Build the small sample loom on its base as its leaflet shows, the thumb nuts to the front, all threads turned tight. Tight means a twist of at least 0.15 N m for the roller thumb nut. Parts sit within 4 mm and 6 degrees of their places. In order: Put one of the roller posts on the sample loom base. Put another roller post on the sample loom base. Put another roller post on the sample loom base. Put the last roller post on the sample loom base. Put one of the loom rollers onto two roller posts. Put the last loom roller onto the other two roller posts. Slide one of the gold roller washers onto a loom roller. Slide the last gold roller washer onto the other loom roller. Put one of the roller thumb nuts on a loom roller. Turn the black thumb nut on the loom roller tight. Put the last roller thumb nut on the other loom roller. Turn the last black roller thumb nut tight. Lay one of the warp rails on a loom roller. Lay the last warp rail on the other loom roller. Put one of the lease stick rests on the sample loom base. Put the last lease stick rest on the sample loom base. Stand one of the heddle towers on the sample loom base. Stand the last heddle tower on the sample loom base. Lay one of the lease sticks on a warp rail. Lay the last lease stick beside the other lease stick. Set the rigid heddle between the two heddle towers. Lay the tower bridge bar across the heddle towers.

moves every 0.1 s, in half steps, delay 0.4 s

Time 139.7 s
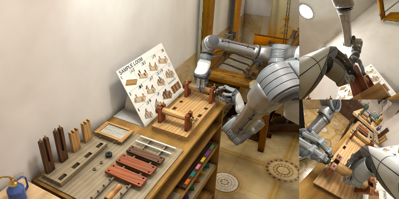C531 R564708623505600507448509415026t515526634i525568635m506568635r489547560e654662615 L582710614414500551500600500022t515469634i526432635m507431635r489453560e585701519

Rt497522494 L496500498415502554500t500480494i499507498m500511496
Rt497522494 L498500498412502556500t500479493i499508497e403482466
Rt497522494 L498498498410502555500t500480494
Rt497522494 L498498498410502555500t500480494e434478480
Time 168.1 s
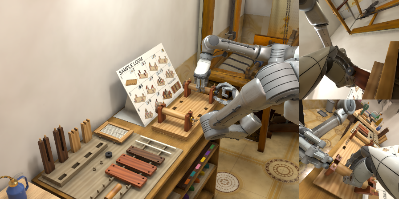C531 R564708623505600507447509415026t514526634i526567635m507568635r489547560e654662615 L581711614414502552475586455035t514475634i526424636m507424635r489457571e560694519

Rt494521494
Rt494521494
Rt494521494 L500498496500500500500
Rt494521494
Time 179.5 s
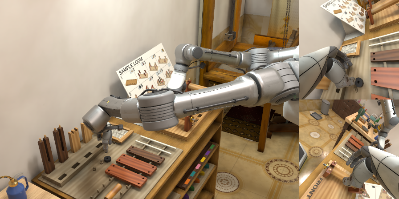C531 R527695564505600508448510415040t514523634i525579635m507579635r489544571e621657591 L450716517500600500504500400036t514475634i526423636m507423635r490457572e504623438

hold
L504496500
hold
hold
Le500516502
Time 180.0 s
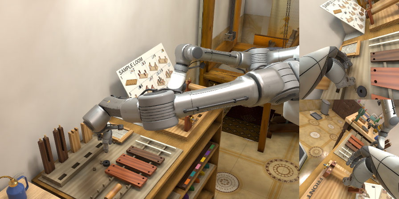C531 R527695564505600508448510415040t514523634i525579635m507579635r489544571e621657591 L451715517499600500504500400036t514475634i526423636m507423635r490457572e504623438

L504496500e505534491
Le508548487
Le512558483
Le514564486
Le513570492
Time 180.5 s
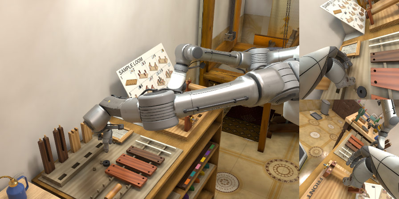C531 R527695564505600508448510415040t514523634i525579635m507579635r489544571e621657591 L451715517499600500504500400036t514475634i526423636m507423635r490457572e505625437

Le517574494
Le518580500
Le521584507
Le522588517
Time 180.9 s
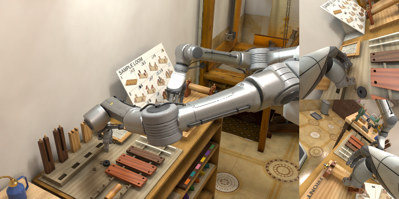C531 R527695564505600508448510415040t514523634i525579635m507579635r489544571e621657591 L451715517499600500504500400036t514475634i526423636m507423635r490457572e507633433

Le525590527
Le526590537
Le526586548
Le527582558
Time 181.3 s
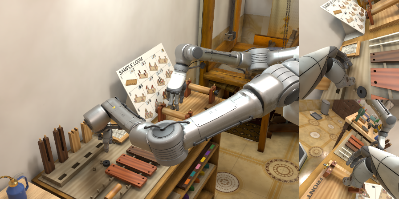C531 R527695564505600508448510415040t514523634i525579635m507579635r489544571e621657591 L451715517499600500504500400036t514475634i526423636m507423635r490457572e512653432

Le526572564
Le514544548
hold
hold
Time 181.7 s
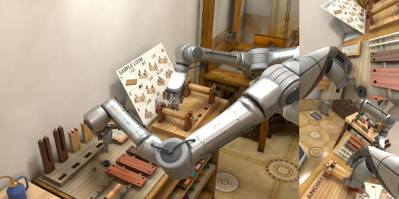C531 R527695564505600508448510415040t514523634i525579635m507579635r489544571e621657591 L451715517500600500505500400036t514475634i526423636m507423635r490457572e517667437

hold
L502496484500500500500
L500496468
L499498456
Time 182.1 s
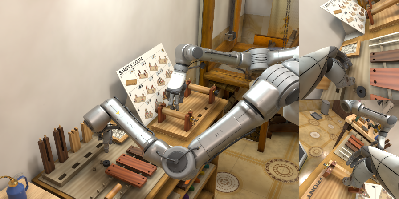C531 R527695564505600508448510415040t514523634i525579635m507579635r489544571e621657591 L451715517499600500505500400036t514475634i526423636m507423635r490457572e521677444

L500498454
L499496458
L500496466500500498500
L501498478
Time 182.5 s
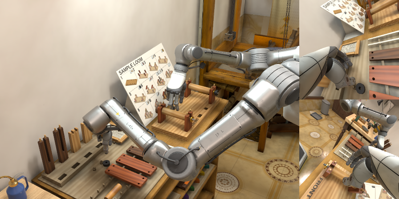C531 R527695564505600508448510415040t514523634i525579635m507579635r489544571e621657591 L451715514499600500505500400036t514475634i526423636m507423635r490457572e521677442

hold
hold
hold
R504516499e500492504 L504514500i500501500m500501500
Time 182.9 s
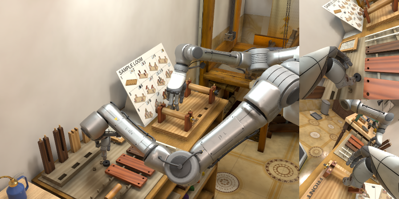C531 R527695564505600508448510415040t514523634i525579635m507579635r489544571e621657591 L450715505500600500505500400036t514475634i526423636m507423635r490457572e523676436

R504538499e501492506 L504530499500502502500t500495499i500503499m500503499r500500499
R504550500e500504498 L504540499t500500501i500501500m500501500r499500500
R502548500e499514490 L502538500t500498500i500502500m500502500
R502540498 L502532498t500502501i500499501m500499501
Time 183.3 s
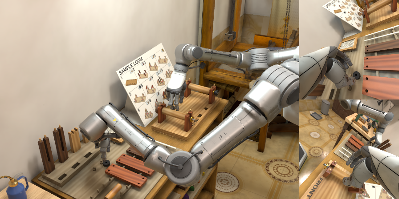C531 R527696563505600508448510415040t514523634i525579635m507579635r489544571e621656592 L450716504500600500505500400036t514475634i526423636m507423635r490457572e523676437

R504528500 L502522498m500499500
R504514499 L504510499i500499500m500499500r501500500
R504504499
hold
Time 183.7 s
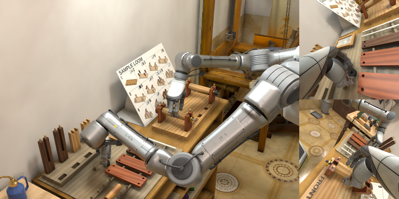C531 R527706564505600508448510415040t514523634i525579635m507579635r489544571e622658591 L450724504500600500504500400033t515474634i526425635m507425635r489457571e524678438

L502498500
Rt500502500i500499500m500499500 Lt500497500i500502500m500502500
Rt501505500i500495500m500496500 Lt501494500i500505500m500505500
Rt501505500e494486503 Li500505500m500505500
R502496500498500500500t501505500i500495500m500496500 Lt501495500i500505500m500505500
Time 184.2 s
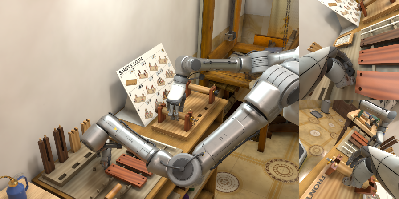C531 R527709564505600508448510415040t514523634i525579635m507579635r489544571e622660591 L450727504500600500504500400035t514475634i526424636m507424635r490457571e525679438

Rt500499500i500495500m500496500 Lt501496500i500506500m500505500
Rm500496500 Lt500501500i500501500m500505500
Ri500495500m500496500 Lt500495499i499503499m500502499
Ri500500499m500496500 Lt501486496i499505498m499505497r500499497
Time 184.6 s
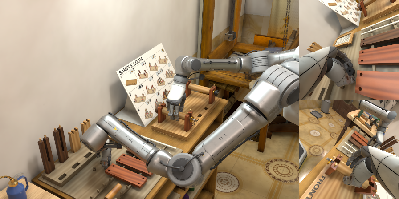C531 R527709564505600508448510415033t515526634i525574635m507576635r489544571e622658592 L450727504500600500504500400025t515470634i526428636m507428635r490457571e525679438

Ri500501500m500496500 L502496498t502477493i499509497m499507496r500500497
Rm500495500 L502488500t502477493i499510497m499509496r500500497
Rt501509499i500496500m500498499r500500499 L504476500t502479493i498512496m500510496r500500497
Rt502518496i499491498m500495497r500500497 L514460502501502506500t502480494m500509497r500500497
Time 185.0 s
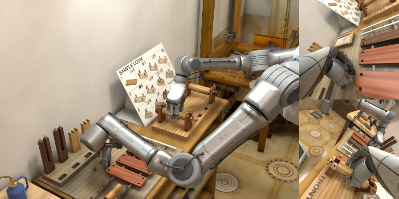C531 R527709564505600507448509415030t514524634i526570636m507571635r489544571e622658591 L450727504500600500504500400023t515470635i526430636m507431636r490457571e525679438

Rt502525494i498488497m500492496 L528446503502506514500t501480493r500500497
R504498499t502522494m499490496r500500497 L549434508503510525500t501480493r500500497
Rt502522494i498488497m499489496r500500497 L571430515504514535500t501480493r500499497
Rt502522494r500500497 L592454522505518541500t501480494r500499497e565536450
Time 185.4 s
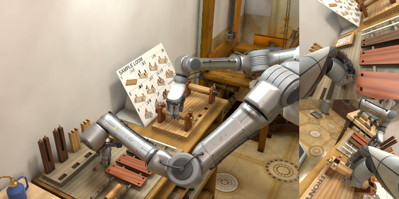C531 R527709564505600507448509415028t514525634i526570635m507570636r489544571e622658591 L450724504499600500504500400020t516467634i526430635m506432634r490456567e525679436

Rt502522494r500500497 L606480525506520545500t501480494r500499497e580552458
Rt502522494r500501497 L611498528506520545500t501480494e592556461
Rt501522494r500501497 L613504528506522547500t501479493r499499498e595552467
Rt501522494r500501497 L613504528506522547500t501479493m500507497r499498499e602550474
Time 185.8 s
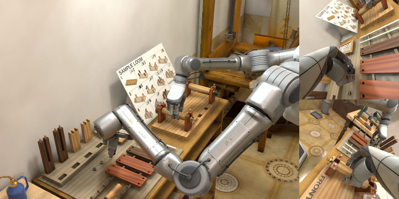C531 R527709564506600507448509415026t515527634i525569636m506569635r489544567e622658591 L460710507478597503495502400020t516467634i526430635m506432635r490456563e535683425

Rt501522494r500501497 L613504528506522547500t501479493e609550481
Rt501522494 L613504528508520547500t501479493e614546488
Rt501522494r500501498 L611506528506520547500t501480493e620542491
Rt501522494r500501499 L611506528506520547500t501480493e626532493
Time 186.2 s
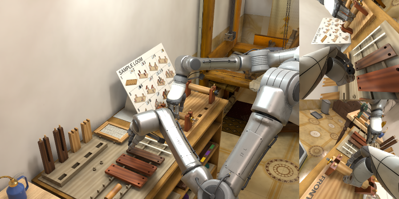C531 R527709564506600507448509415026t515527634i525569636m506569635r489545563e622658591 L482709513448584512480501402020t516467634i526430635m506433635r489455561e555694418

Rt501522494 L609506528506522547500t501480493e630522494
Rt501522494 L609506528506522547500t501480494e628510492
Rt501522494 L609508528506520547500t501480494e622500491
Rt501522494 L609508534506520545500t501480494e611494496
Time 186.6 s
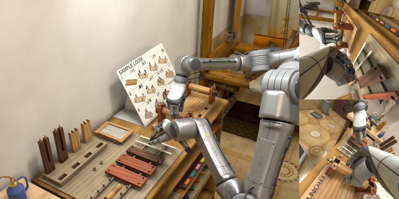C531 R527709564506600507448509415026t515527634i525569636m506569635r489546560e622658591 L504709519425561525466496406020t516467634i526430635m507432635r489453560e581702415

Rt501522494 L603506543507520543500t501479493e594494504
Rt500522494 L596506554505516539500t501479493e565498514
Rt500522494 L589506565504514531500t500479493e541506525
Rt500522494 L581506575505514525500t500479493e535514543
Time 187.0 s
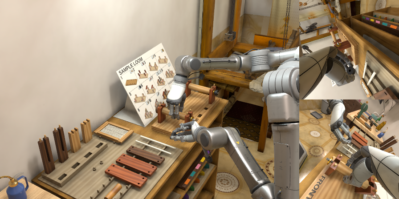C531 R527709564506600507448509415026t515527634i525569636m506569635r489546560e621658591 L527710526413532538456487411020t516467634i526430635m507432635r489453560e607703414

Rt500522494 L565504577503510521500t500479493e534518555
Rt500522494 L531502562502506514500t500479493e506522549
Rt500522494 L497502542t500479493e477522535
Rt500522494 L487502521t500479493e474514517
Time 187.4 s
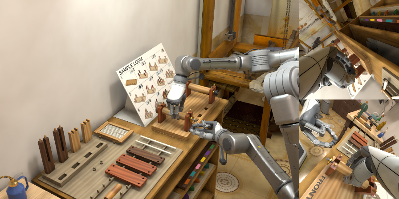C531 R527709564506600507448509415026t515527634i525569636m506569635r489546560e621658591 L546710538413508549451477416020t516467634i526430635m507432635r489453560e620704420

Rt500522494 Lt500479493e485506506
Rt500522494 Lt500479493
Rt500522494 Lt500479493
Rt500522494 Lt500479493
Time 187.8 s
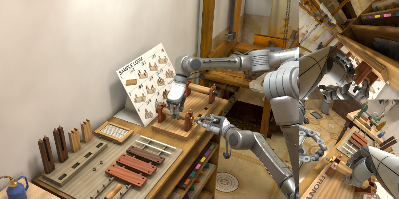C531 R527709564505600507448509415026t515527634i525569636m506569635r489546560e621658591 L551710550414500551450474417020t516467634i526430635m507432635r489453560e621707428

Rt499522494 L498496498500502502500t500479493
Rt499522494 L496496498502504502500t500479493
Rt499522494 L496498501t500479493
Rt499522494 L496500503t500479493
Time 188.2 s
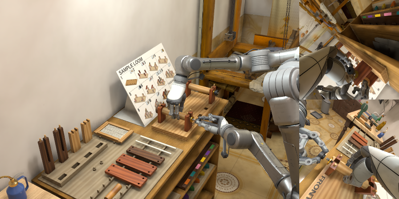C531 R527709564505600507448509415026t515527634i525569636m506569635r489546560e621658591 L550710550414500552450474417020t516467634i526430635m507432635r489453560e620708428

Rt499522494 L495498505t500479493
Rt499522494 L493498505t500479493
Rt499522494 L489498507t499479493
Rt499522494 L489498507t499479493
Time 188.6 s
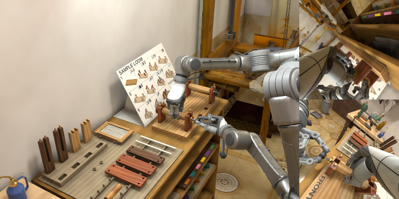C531 R527709564506600507448509415026t515527634i525569636m506569635r489546560e621658591 L549710551415499553449475418020t516467634i526430635m507432635r489453560e617708427

Rt499522494 L491498507t499480493
Rt499522494 L493498507t499480493
Rt498522494 L496498503t499480493
Rt498522494 Lt499480493
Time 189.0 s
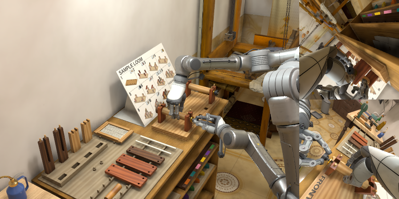C531 R527709564505600507448509415026t515527634i525569636m506569635r489546560e621658591 L547710552415499553449475418020t516467634i526430635m507432635r489453560e614709429

Rt498522494 Lt499480493
Rt498522494i499489496 Lt499480493
Rt498522494 Lt499480493
Rt498522494 L500498502t499480493
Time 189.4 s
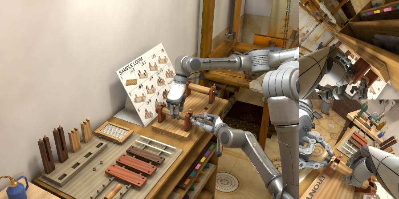C531 R527709564505600507448509415026t515527634i525569636m506569635r489546560e621658591 L545710553415499553449474418020t516467634i526430635m507432635r489453560e612710430

Rt498522494 L498498502496500503500t499480493
Rt498522494 L498498502476500517500t499480493e473506507
Rt498522494i499489497 L502498502452502530500t499480493
Rt498522494 L502496502432500542500t499480493e401512520
Rt498522494 L500496502419498550500t499480493
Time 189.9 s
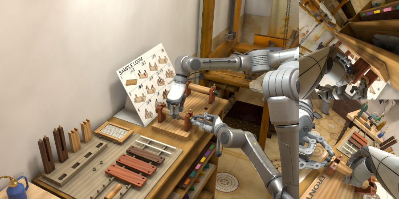C531 R527709564505600507448509415026t515527634i526569635m506569635r489546560e621658591 L545710553415499553449474418020t516467634i526430635m507432635r489453560e611710430

Rt498522494 L500496500415498554500t499479494e418520574
Rt498522494 L502496502413498554500t498480494
Rt498522494 L502496502413498554500t498480494
Rt497522494 L502496502415498554500t498479493e470514599
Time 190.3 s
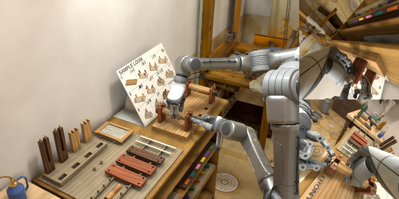C531 R527709564505600507448509415026t515527634i526569635m506569635r489546560e621658591 L545710554416499554459434436020t516467634i526430635m507432635r489453560e595712434

Rt497522494 L502496502415498554500t498479493
Rt497522494 L502496502413498554500t498479493e479504588
Rt497522494 L502496502413498554500t498480493e484500577
Rt497522494 L503498504415498554500t498480493
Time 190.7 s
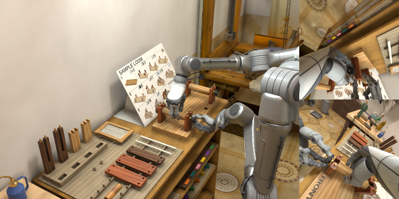C531 R527709564505600507448509415026t515527634i526569635m506569635r489546560e621658591 L545710554416500555494401490020t516467634i526430635m507432635r489453560e585716452

Rt497522494m500490496 L504498502415498554500t498480493e471494555
Rt497522494 L500498502417498554500t498480493e496498536
Rt497522494 L500498502426498547500t498480493e516502518
Rt497522494 L504498500439498539500t498480494e526504505
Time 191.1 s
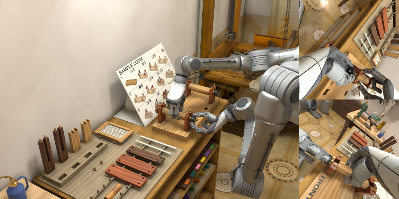C531 R527709564505600507448509415026t515527634i526569635m506569635r489546560e621658591 L545710554416501554531419550020t516467634i526430635m507432635r489453560e580716466

Rt497522494 L502498500463500524500t498479494
Rt497522494 L502500500487500510500t498479494
Rt497522494 Lt498479493m500507498
Rt497522494 Lt498479493
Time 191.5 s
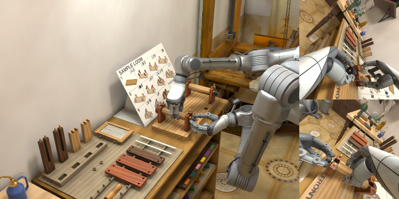C531 R527709564505600507448509415026t515527634i526569635m507569635r489546560e621658591 L545710554415502553551473582020t516467634i526430635m507432635r489453560e581716471

Rt497522494 Lt498484495i499509498m500505498
Rt497522494 Lt499495499i500503499m500502499
Rt497522494 L500496500502500498500t500501500i500499500m500500499
Rt497522494 L502496498524500487500
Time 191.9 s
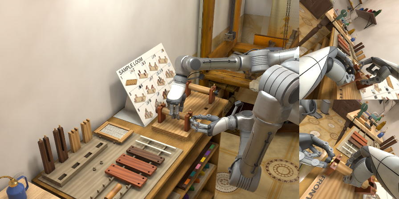C531 R527709564505600507448509415026t515527634i526569635m507569635r489546560e621658591 L545711554415501553552486584020t516467634i526430635m507432635r489453560e582716470

Rt497522494 L502496496550502470500t500501500m500499500
Rt497522494 L502498496572502457500i500499500m500499500
Rt497522494 L502498496583500450500t500502500i500497500m500497500
Rt497522494 L504498499587500446500t499505499i500495500m500494500r500501503
Rt497522494 L504498499588500444500m500494500r501503506
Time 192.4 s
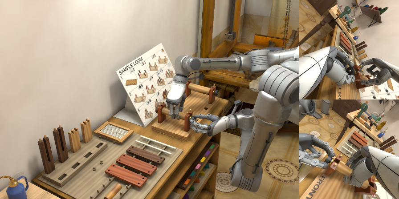C531 R527709564506600507448509415026t515527634i526569635m507569635r489546560e621658591 L545710554415501553550466580025t515470634i526429635m507430635r489453560e585717469

Rt497522494 L502496496588500444500t500503500m500497501r501503507e486496450
Rt497522494 L502498496588500444500r500502507e429490435
Rt497522494 L500500498586502444500m500501500r500500505e443486420
Rt497522494 L502500498586502444500
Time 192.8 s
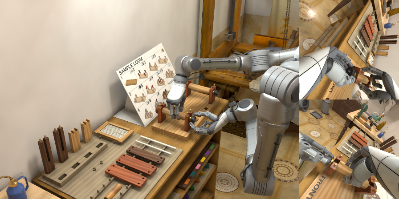C531 R527709564505600507448509415026t515527634i526569635m507569635r489546560e621658591 L545710554415500553525412539034t515474634i526425635m507424635r489455563e594717462

Rt497522494 L504498499587502446500r500500502
Rt497522494 L504498499589502447500
Rt497522494 L502500496589502447500e559478415
Rt497522494 L502502496589504447500e587480436
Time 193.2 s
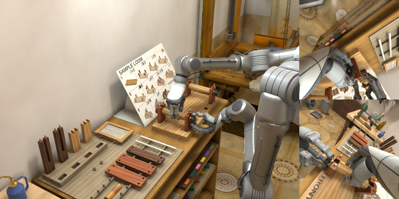C531 R527709564506600507448509415026t515527634i526569635m507569635r489546560e621658591 L545710554415501552485404477035t514475634i526424635m507424635r489456570e587715447

Rt497522494 L504502497589504447500
Rt497522494 L504500497587502448500
Rt497522494 L502502496576502455500
Rt497522494 L502502498563500463500
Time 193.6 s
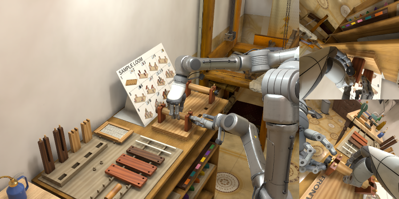C531 R527709564506600507448509415026t515527634i526569635m507569635r489546560e622658591 L545710554415501552454450426035t514475634i526424635m507424635r489457571e601711431

Rt497522494 L500502498539500479500
Rt497522494
Rt497522494
Rt497522494
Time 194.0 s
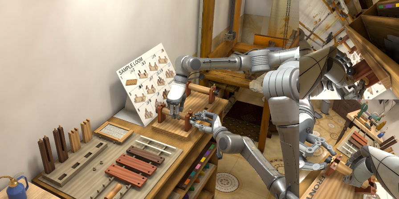C531 R527709564505600507448509415026t515527634i526569635m507569635r489546560e621658591 L545710554415501553447507416035t514475634i526424635m507424635r489457571e615710430

Rt497522494
Rt497522494
Rt497522494 L504500500
Rt497522494
Rt497522494 L504500500
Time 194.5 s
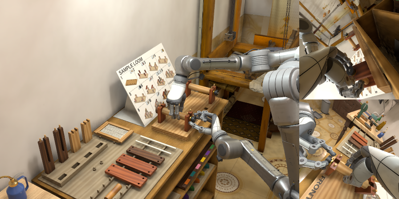C531 R527709564505600507448509415026t515527634i526569635m507569635r489546560e621658591 L545710554415500553448520417035t514475634i526424635m507424635r489457571e620709432

Rt497522494
Rt497522494
Rt497522494
Rt497522494 Lt501496500i500503500m500503500
Rt497522493 L504496500498498500500t501495500i500505500m500504500
Rt497522493 L504496499498496500500t501495500m500504500
Rt497522493 Lt501495500i500505500m500504500
Rt497522494 Lt501496500i500505500m500504500
Rt497522494 L502498500t501496500i499500500m500504500
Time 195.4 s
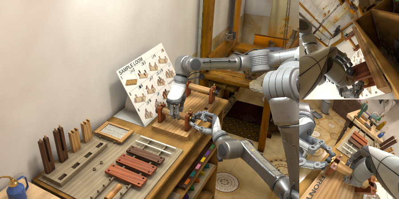C531 R527709564505600507448509415026t515527634i526569635m507569635r489546560e621658591 L545711554415500553448520417032t515473634i526425635m507426635r489457571e620709433

Rt497522494 L502498500487500508500t500499500i499502500m500501500
Rt497522494 L502498500465500524500t501491497i499505498m500503498r500500499
Rt497522494 L502498500441500537500t502483495i499510497m500507497r500500497e448506481
Rt497522494 L502498500424502547500t502478492i499512496m500509496
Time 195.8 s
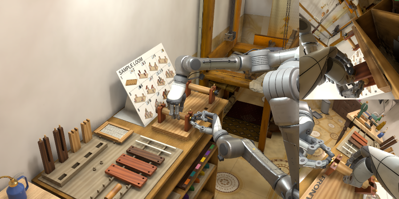C531 R527709564505600507448509415026t515527634i526569635m507569635r489546560e621658591 L545710553414501552449520416024t515469634i526429636m507430635r489457571e622709433

Rt497522494 L502498500413502552500t502479493r500500497
Rt497522494 L502498498411500553500t502479493i498511497r500500497e382516526
Rt497522494 L502498500411498553500t502479493r500500497
Rt497522494 L504498500411500553500t502479493r500500497e427522584
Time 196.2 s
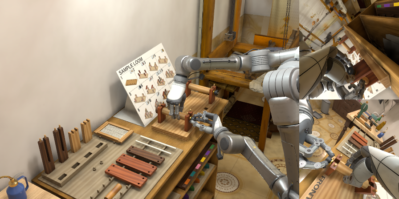C531 R527709564505600507448509415026t515527634i526569635m507569635r489546560e621658591 L545710554414500552449483416021t515468634i526430635m507431635r489456569e611710430

Rt497522494 L504498500411500551500t502479493r500499497
Rt497522494 L504498500411498551500t501480494r500499497
Rt497522494 L502498502411498553500t501479494r500499497e473512601
Rt497522494 L504498502413498554500t501479494
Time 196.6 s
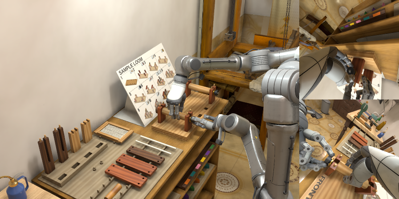C531 R527709564505600507448509415026t515527634i526569635m507569635r489546560e622658591 L545710554415499552469419449021t516467634i526430635m507431635r489456566e590714439

Rt497522494 L504498502413498554500t501479493r500499498
Rt497521494 L504498502413498554500t501480493
Rt497521494 L504498502411498553500t501480493r500498499e476494562
Rt497521494 L502498502412498556500t501480493e513502540
